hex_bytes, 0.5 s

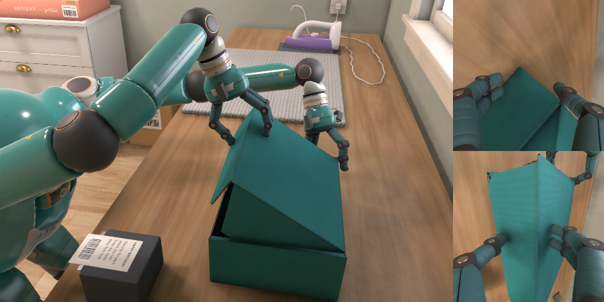R 43 405 727, 40 91 -7, 90 -41 -15, 63, tips 0 -41 146, 12 39 147, -12 38 146. L 249 544 808, 20 83 -51, 51 -54 -67, 76, tips 0 47 146, 12 -46 147, -12 -46 146. Base. Camera 1382, 0 53 85, 100 0 0

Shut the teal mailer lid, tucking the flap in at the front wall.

8087979066C77FD7F9A048008118018007F37F780080980D800800800800800800663800800800800800800800800800800800800
